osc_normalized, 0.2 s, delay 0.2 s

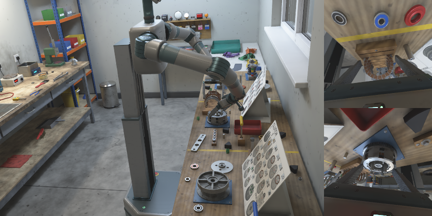R 448 1 78, -51 48 -71, -69 -73 0, 111. L 407 296 64, 0 -71 -71, 100 0 0, 128. Base. Camera 543 -1889 953, -22 89 -40, 98 20 -10

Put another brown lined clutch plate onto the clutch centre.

[0.001, -0.006, 0.001, 0.000, 0.000, 0.000, -1.00, 0.000, 0.000, 0.000, 0.000, 0.000, 0.000, -0.54, 0.000, 0.000, 0.000]
